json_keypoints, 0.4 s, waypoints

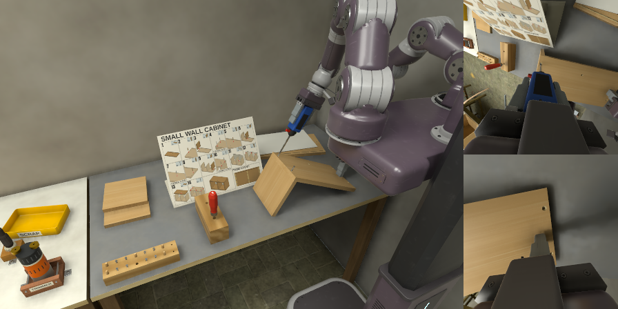R 356 -135 840, 0 24 -97, -2 -97 -24, 0. L 423 81 1118, 1 46 -89, 0 -89 -46, 46. Base. Camera -400 694 1659, 76 -31 -57, -39 -92 -2
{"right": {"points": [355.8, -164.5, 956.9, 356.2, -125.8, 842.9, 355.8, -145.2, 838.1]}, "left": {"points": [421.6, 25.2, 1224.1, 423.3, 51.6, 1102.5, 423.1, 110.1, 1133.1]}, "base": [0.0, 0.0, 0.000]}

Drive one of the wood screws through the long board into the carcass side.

{"right": {"points": [355.2, -162.8, 954.0, 354.8, -125.3, 839.5, 354.4, -144.8, 834.9]}, "left": {"points": [420.9, 33.6, 1212.4, 422.9, 62.6, 1092.7, 423.4, 112.9, 1118.1]}, "base": [0.1, 0.0, 0.000]}
